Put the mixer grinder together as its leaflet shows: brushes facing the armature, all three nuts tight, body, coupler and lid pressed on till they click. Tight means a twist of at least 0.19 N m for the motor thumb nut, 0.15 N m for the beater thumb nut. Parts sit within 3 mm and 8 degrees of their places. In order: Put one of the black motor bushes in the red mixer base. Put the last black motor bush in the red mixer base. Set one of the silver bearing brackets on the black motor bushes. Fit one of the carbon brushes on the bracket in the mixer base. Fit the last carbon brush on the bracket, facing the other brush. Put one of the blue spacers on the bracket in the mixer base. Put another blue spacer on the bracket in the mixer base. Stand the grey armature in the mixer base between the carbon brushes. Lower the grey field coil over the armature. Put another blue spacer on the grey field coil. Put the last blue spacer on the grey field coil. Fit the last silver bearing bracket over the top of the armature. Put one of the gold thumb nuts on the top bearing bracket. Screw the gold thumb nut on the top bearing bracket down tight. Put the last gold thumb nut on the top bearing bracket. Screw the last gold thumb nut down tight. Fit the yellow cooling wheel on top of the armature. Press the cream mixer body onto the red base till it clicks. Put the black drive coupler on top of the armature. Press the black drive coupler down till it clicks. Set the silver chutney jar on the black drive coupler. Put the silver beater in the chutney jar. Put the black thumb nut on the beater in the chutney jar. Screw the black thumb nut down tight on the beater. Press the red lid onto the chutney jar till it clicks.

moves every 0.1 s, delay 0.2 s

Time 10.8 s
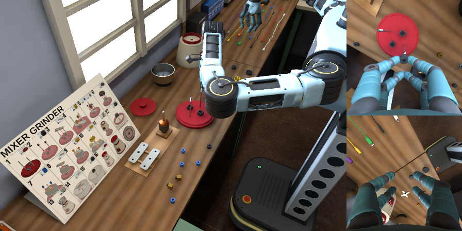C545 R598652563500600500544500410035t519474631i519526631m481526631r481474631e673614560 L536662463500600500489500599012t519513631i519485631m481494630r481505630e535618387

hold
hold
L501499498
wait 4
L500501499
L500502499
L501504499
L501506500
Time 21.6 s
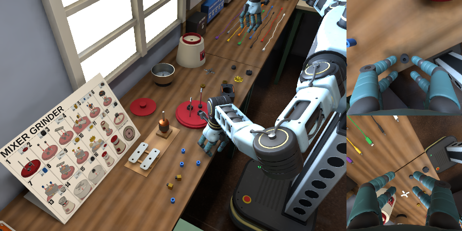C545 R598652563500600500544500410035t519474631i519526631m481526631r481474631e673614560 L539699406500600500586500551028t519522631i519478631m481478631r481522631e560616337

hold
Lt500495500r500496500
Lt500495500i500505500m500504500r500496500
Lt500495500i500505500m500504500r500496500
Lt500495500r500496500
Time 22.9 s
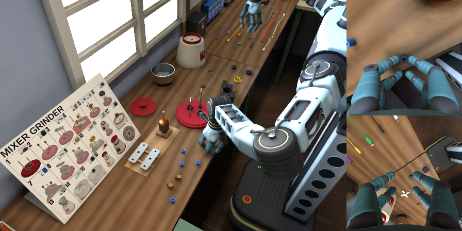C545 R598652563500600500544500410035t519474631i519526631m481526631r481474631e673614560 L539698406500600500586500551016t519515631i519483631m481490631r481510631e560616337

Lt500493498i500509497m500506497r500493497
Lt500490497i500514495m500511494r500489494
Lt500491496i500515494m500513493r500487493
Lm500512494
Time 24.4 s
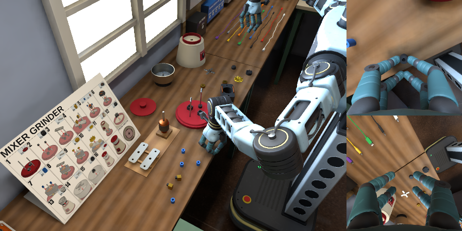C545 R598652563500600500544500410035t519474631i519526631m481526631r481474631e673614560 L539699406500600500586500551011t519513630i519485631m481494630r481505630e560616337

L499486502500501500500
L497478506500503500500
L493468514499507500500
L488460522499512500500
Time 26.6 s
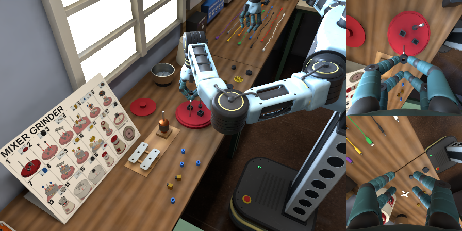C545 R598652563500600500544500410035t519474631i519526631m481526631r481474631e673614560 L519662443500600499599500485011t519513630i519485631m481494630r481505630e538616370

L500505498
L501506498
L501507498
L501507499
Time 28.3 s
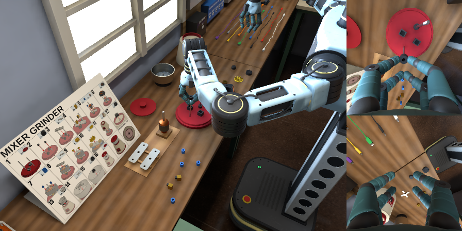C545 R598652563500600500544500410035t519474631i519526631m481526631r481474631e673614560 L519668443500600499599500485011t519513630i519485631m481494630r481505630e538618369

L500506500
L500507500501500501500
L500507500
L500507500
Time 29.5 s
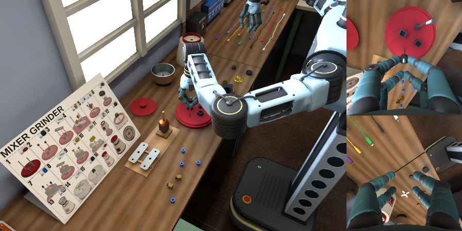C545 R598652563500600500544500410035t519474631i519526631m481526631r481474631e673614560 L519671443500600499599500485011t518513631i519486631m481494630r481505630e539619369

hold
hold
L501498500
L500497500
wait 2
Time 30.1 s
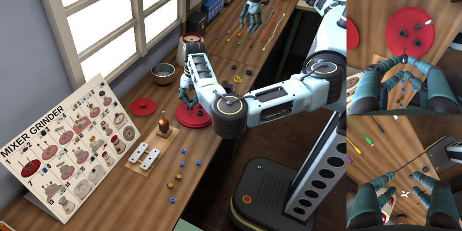C545 R598652563500600500544500410035t519474631i519526631m481526631r481474631e673614560 L519671443500600499599500485011t518513631i519486631m481494630r481505630e539619369

L500501500
L500503500
L500505500
L500505500
L500500500
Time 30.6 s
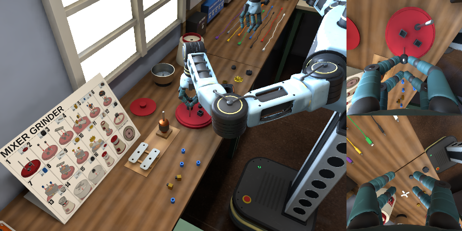C545 R598652563500600500544500410035t519474631i519526631m481526631r481474631e673614560 L518671443500600499599500485011t518513631i519486631m481494630r481505630e539619370

hold
hold
hold
hold
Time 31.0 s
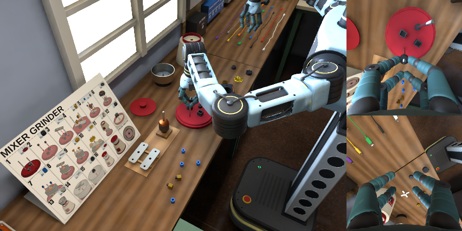C545 R598652563500600500544500410035t519474631i519526631m481526631r481474631e673614560 L518671443500600500599500485011t518513631i519486630m481494630r481505630e539619370

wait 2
L500499500
L500498500
hold
L501498500
L501500500
L501502500
L501504500
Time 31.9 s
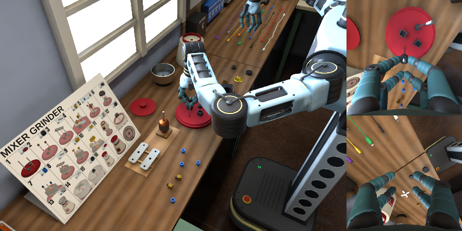C545 R598652563500600500544500410035t519474631i519526631m481526631r481474631e673614560 L518671443500600499599500485011t518513631i519486631m481494630r481505630e539619370

L501505500
hold
L501499500
hold
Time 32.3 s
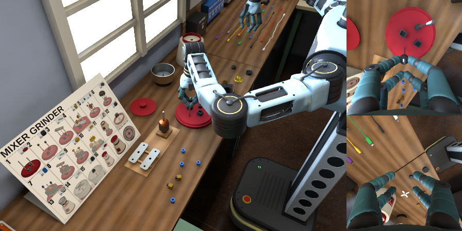C545 R598652563500600500544500410035t519474631i519526631m481526631r481474631e673614560 L518671443500600499599500485011t518513631i519486631m481494630r481505630e539619370

hold
hold
hold
hold
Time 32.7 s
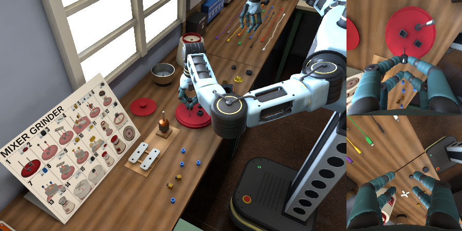C545 R598652563500600500544500410035t519474631i519526631m481526631r481474631e673614560 L518671443500600499599500485011t518513631i519486631m481494630r481505630e539619370

L501498500
L501497500
hold
L501497499
L500499498
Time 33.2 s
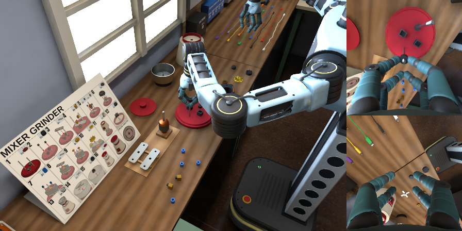C545 R598652563500600500544500410035t519474631i519526631m481526631r481474631e673614560 L518671443500600499599500485011t518513631i519486631m481494630r481505630e539619370

L500501498
L501503499
L501504499
L501504499
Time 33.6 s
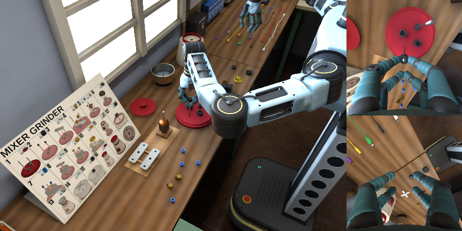C545 R598652563500600500544500410035t519474631i519526631m481526631r481474631e673614560 L518671443500600499599500485011t519513631i519486631m481494630r481505630e539619369

hold
hold
hold
hold
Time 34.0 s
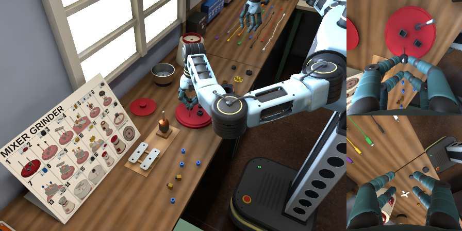C545 R598652563500600500544500410035t519474631i519526631m481526631r481474631e673614560 L518672443500600499599500485011t519513631i519486631m481494630r481505630e539619369

L500502499
L500505499
L500510499
L501515499
L501522499
L501526499
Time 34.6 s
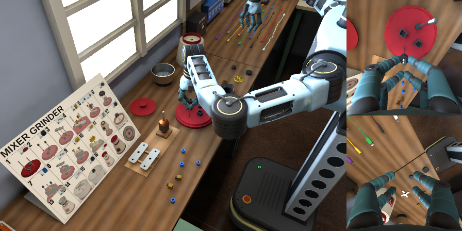C545 R598652563500600500544500410035t519474631i519526631m481526631r481474631e673614560 L518673443500600499599500485011t519513631i519486631m481494630r481505630e539620369

L500528500
L501527500
L501523500
L501518499
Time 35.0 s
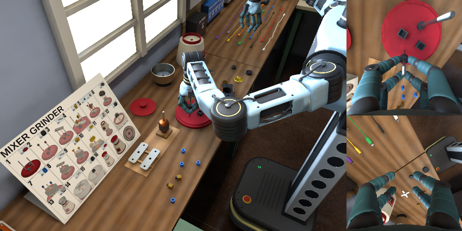C545 R598652563500600500544500410035t519474631i519526631m481526631r481474631e673614560 L518681443500600499599500485011t519513631i519486631m481494630r481505630e539622370

L500513499
L500508499
hold
Lt500494498i499511496m500509496r500491496
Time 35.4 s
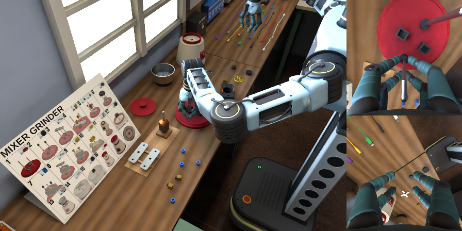C545 R598652563500600500544500410035t519474631i519526631m481526631r481474631e673614560 L518688443500600499599500485011t519513631i519486631m481494630r481505630e540625370

L501500500t500498500i500504499m500503499r500497499
Lt500501500i500499500m500499500r500501500
Lt500503500i500497500m500497500r500503500
Lt500505500i500495500m500495500r500505500
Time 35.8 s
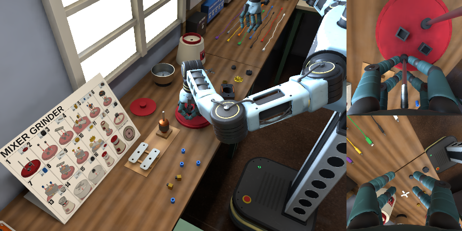C545 R598652563500600500544500410035t519474631i519526631m481526631r481474631e673614560 L518689443500600499599500485012t519514631i519486631m481494631r481505631e540625370

Lt500509500i500491500m500488500r500513500
Lt500505500i500494500m500488500r500513500
Lt500502500i500498500
hold
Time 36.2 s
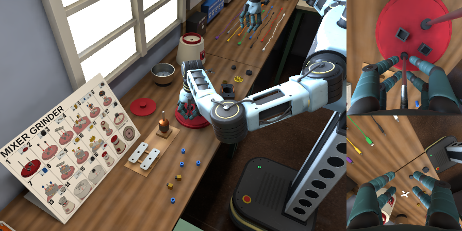C545 R598652563500600500544500410035t519474631i519526631m481526631r481474631e673614560 L518689443500600499599500485022t519519631i519481631m481488631r481511631e540625370

hold
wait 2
L500496499
L500491499
L501481499
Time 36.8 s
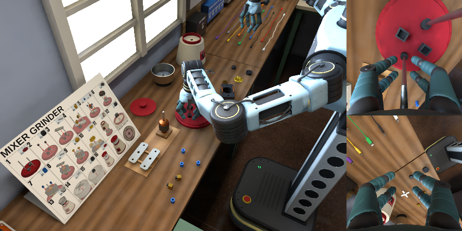C545 R598652563500600500544500410035t519474631i519526631m481526631r481474631e673614560 L518689443500600499599500485027t519521631i519478631m481479631r481521631e540625370

L501470499
L501457499
L500449499
L499447498500498499500
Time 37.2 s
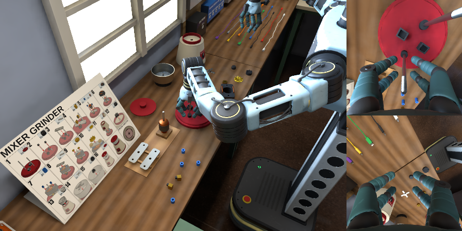C545 R598652563500600500544500410035t519474631i519526631m481526631r481474631e673614560 L518684443500600499599500485026t519521631i519479631m481479631r481521631e539624370

L498451496500495499500t500506500i500494500m500494500r500506500
L496462493500490499500m500493500r500507500
L494473491500485500500
L491484488500480500500i500497500
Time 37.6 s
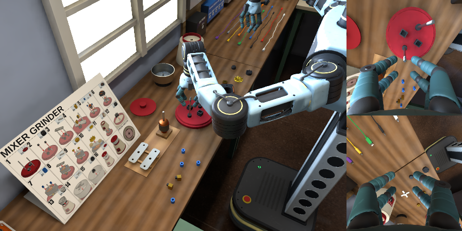C545 R598652563500600500544500410035t519474631i519526631m481526631r481474631e673614560 L518668443500600500599500487028t519522631i519478631m481478631r481522631e539618369

L490492486499476500500t500501500
L489497484499475500500
L489499484500474500500
L489500484500474500500
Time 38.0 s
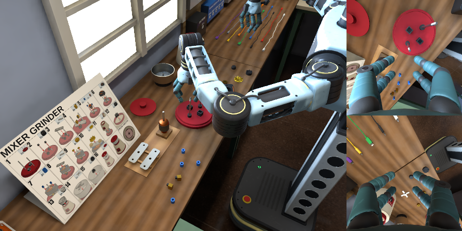C545 R598652563500600500544500410035t519474631i519526631m481526631r481474631e673614560 L515661440500600500600500506038t519527631i519473631m481472631r481528631e539616367

L489500484500473500500
L489500484500473500500
L488500484500473500500
L488501484500474500500
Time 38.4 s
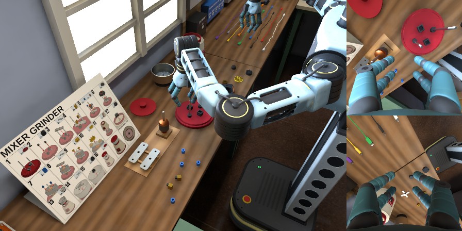C545 R598652563500600500544500410035t519474631i519526631m481526631r481474631e673614560 L512661435500600500594500534039t519528631i519472631m481472631r481528631e540616365

L489501485500474500500
L489500484500474500500
L489500484500474501500
L489500484500474501500
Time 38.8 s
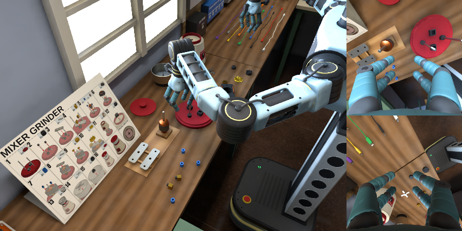C545 R598652563500600500544500410035t519474631i519526631m481526631r481474631e673614560 L508662430501600500580499560039t519528631i519472631m481472631r481528631e541616362

L489500484500474501500
L489500484500473500500
L489500484500473500500
L489500484500474500500
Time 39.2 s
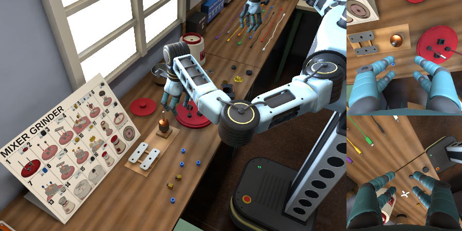C545 R598652563500600500544500410035t519474631i519526631m481526631r481474631e673614560 L504662425500600500560500580039t519528631i519472631m481472631r481528631e542616359

L489500484500474500500
L489501484500474500500e501496497
L489502485499474500500
L489504485499474500500
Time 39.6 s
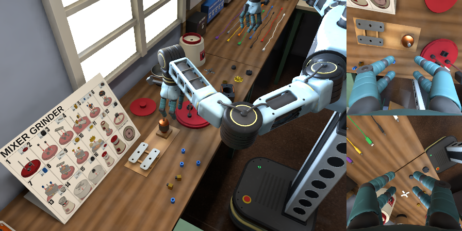C545 R598652563500600500544500410035t519474631i519526631m481526631r481474631e673614560 L500662420501600500534499594039t519528631i519472631m481472631r481528631e543616358

L489506485500474501500
L489510484500473501500
L489513484500473501500
L489516484500474500500
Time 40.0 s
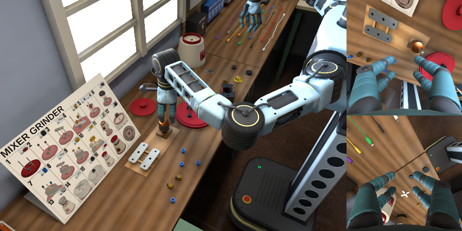C545 R598652563500600500544500410035t519474631i519526631m481526631r481474631e673614560 L496663416501600500506500600039t519528631i519472631m481472631r481528631e544615356

L489518484500474500500
L489520484500474500500
L489521484500474501500
L489522485500474501500
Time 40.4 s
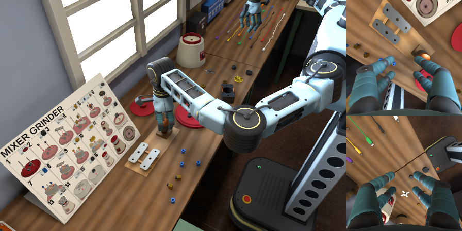C545 R598652563500600500544500410035t519474631i519526631m481526631r481474631e673614560 L493668411501600500476500597039t519528631i519472631m481472631r481528631e545616355

L489523484500474501500
L489523484500474500500
L489523484499473500500
L489523485499473500500
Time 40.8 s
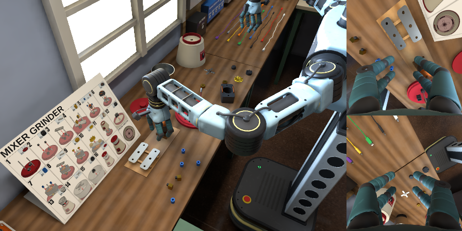C545 R598652563500600500544500410035t519474631i519526631m481526631r481474631e673614560 L489675406501600501450500586039t519528631i519472631m481472631r481528631e545618354

L489523485499474501500
L490521486500476501500
L492519488500479501500
L494514490500484501500
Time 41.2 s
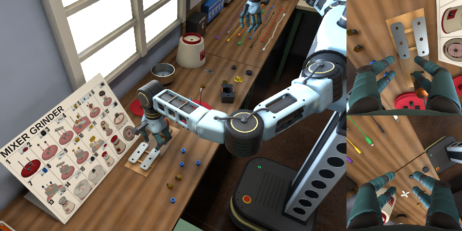C545 R598652563500600500544500410035t519474631i519526631m481526631r481474631e673614560 L485683401501600500427501568039t519528631i519472631m481472631r481528631e545620355

L496510493500488501500
hold
hold
L500500499500499500500
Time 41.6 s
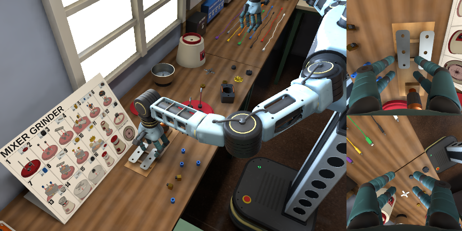C545 R598652563500600500544500410035t519474631i519526631m481526631r481474631e673614560 L482688398500600500414500552039t519528631i519472631m481472631r481528631e545621356

hold
hold
hold
L502502500
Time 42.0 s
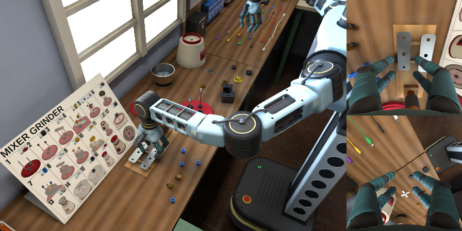C545 R598652563500600500544500410035t519474631i519526631m481526631r481474631e673614560 L482689397500600500413500549039t519528631i519472631m481472631r481528631e545622356

L502505500
L502510500
L502514500
L502517500
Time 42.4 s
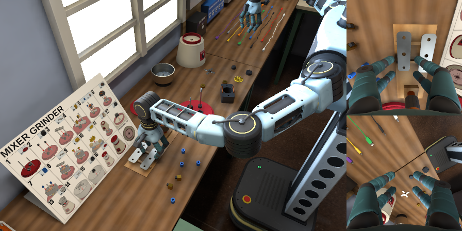C545 R598652563500600500544500410035t519474631i519526631m481526631r481474631e673614560 L482690398500600500413500549039t519528631i519472631m481472631r481528631e545622356

L502517500
L502513500
L502509500
hold
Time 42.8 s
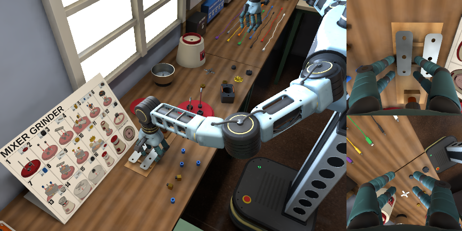C545 R598652563500600500544500410035t519474631i519526631m481526631r481474631e673614560 L482695398500600500413500549039t519528631i519472631m481472631r481528631e545624357

hold
hold
Lt500495500i500506500m500506500r500494500
Li500510500m500510500r500490500
Lt500495500i500505500r500495500
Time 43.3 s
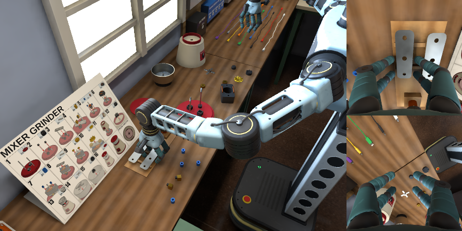C545 R598652563500600500544500410035t519474631i519526631m481526631r481474631e673614560 L482697398500600500413500549039t519528631i519472631m481472631r481528631e545624357

Lt500495500i500505500m500505500r500495500
Lt500495498i500506498m500505498r500493498
Lt500488496i500517494m500516494r500482494
Lt500482493i500528488m500527488r500472488
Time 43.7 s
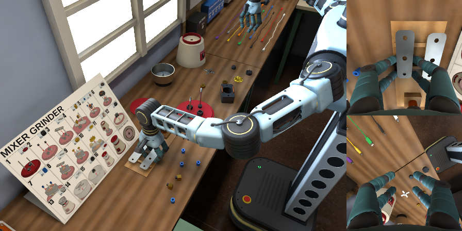C545 R598652563500600500544500410035t519474631i519526631m481526631r481474631e673614560 L483697398500600500413500549029t519523632i519478631m481478631r481523631e545624357

Lt500481493i500529487m500529487r500471487
Lt500482493
hold
Li500529487
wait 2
L501497500
L501494500
L502486501500500501500
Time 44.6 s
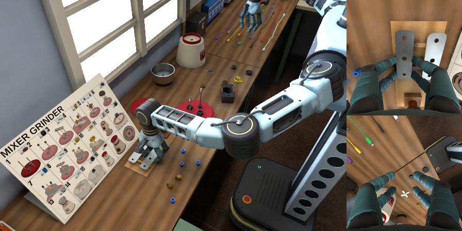C545 R598652563500600500544500410035t519474631i519526631m481526631r481474631e673614560 L482697398500600500413500549026t519521630i519479631m481479631r481521631e545624357

L504477504
L509465510500501501500
L514455516
L519448524500502500500
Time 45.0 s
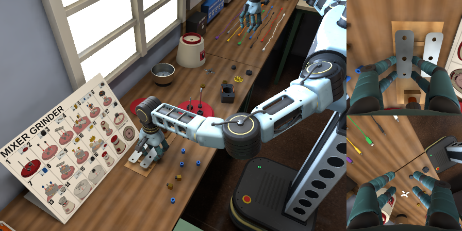C545 R598652563500600500544500410035t519474631i519526631m481526631r481474631e673614560 L483694398500600500413500549026t519521630i519479631m481479631r481521631e546623356

L524444531500503499500
L528445536500503499500
L532449540500503499500e493487508
L535458544500503499500
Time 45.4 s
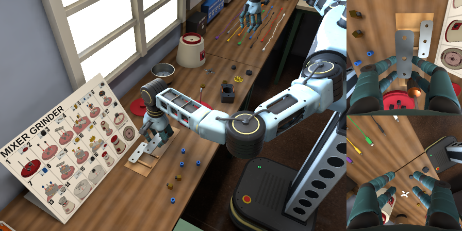C545 R598652563500600500544500410035t519474631i519526631m481526631r481474631e673614560 L488679405499600500414499551026t519521630i519479631m481479631r481521631e546619354

L538468548500504499500
L542479553500504499500
L544488556500505499500
L546494559500505499500
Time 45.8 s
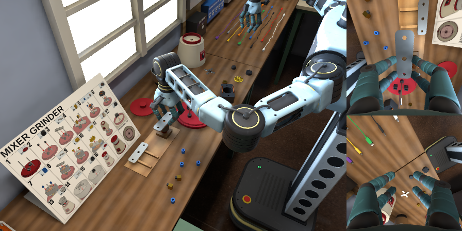C545 R598652563500600500544500410035t519474631i519526631m481526631r481474631e673614560 L498665418499600500416499554026t519521630i519479631m481479631r481521631e544616357

L547497559500505499500
L547498559501505499500
L546499558501505500500
L541501552501504500500
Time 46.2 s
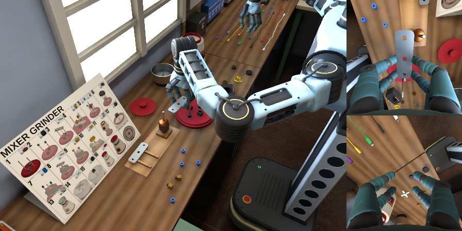C545 R598652563500600500544500410035t519474631i519526631m481526631r481474631e673614560 L511662436499600500419500558026t519521630i519479631m481479631r481521631e540617366

L535503544501503500500
L525504531
L517504520501502500500
hold
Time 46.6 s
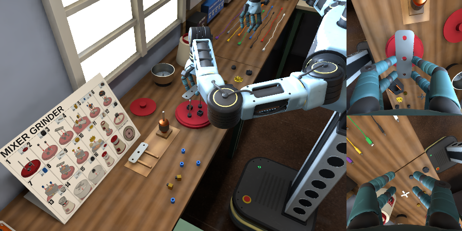C545 R598652563500600500544500410035t519474631i519526631m481526631r481474631e673614560 L525662454499600500421500562026t519521630i519479631m481479631r481521631e536619379

hold
hold
hold
hold
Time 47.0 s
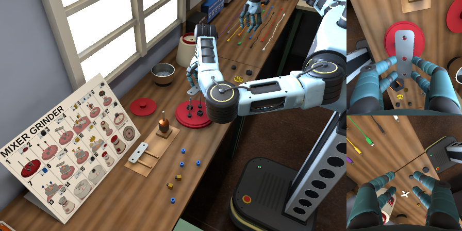C545 R598652563500600500544500410035t519474631i519526631m481526631r481474631e673614560 L529663459499600500422499563026t519521630i519479631m481479631r481521631e536620383

L500500499500500499500t500483494i500529486r500472487
L500502499499500499500
L500504500
L500505500
L500506500500499500500
